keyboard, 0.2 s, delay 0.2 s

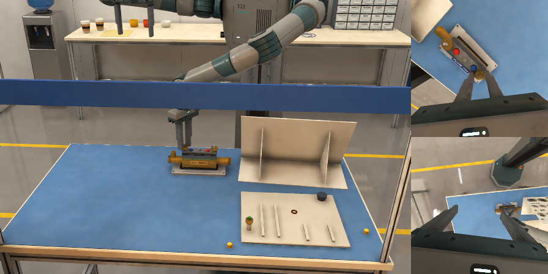R -285 371 1673, 0 100 0, 95 0 -32, 128. L -88 781 1472, 0 100 -1, -65 0 -76, 34. Base. Camera 889, 0 45 89, 100 0 0

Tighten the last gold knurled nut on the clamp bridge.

L> f1 x12
